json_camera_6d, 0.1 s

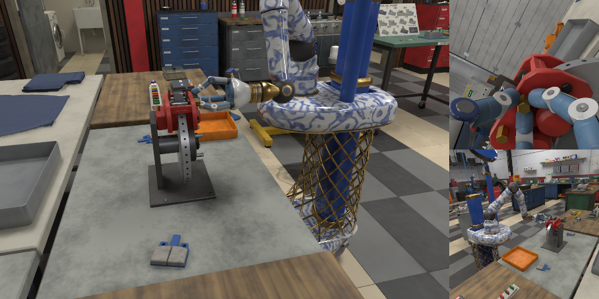R -76 -145 906, -97 10 -21, 0 90 44, 12, tips 0 -14 147, 12 7 147, -12 8 147. Base. Camera 1318, -1 -89 -46
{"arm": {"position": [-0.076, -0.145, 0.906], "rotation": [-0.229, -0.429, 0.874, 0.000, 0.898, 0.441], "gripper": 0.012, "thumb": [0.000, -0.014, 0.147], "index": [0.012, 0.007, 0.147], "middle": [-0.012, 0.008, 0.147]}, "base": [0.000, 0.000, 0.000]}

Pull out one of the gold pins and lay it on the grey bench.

{"arm": {"position": [-0.078, -0.146, 0.906], "rotation": [-0.229, -0.424, 0.876, 0.005, 0.900, 0.436], "gripper": 0.005, "thumb": [0.000, -0.006, 0.143], "index": [0.005, 0.003, 0.142], "middle": [-0.004, 0.002, 0.142]}, "base": [0.000, 0.000, 0.000]}
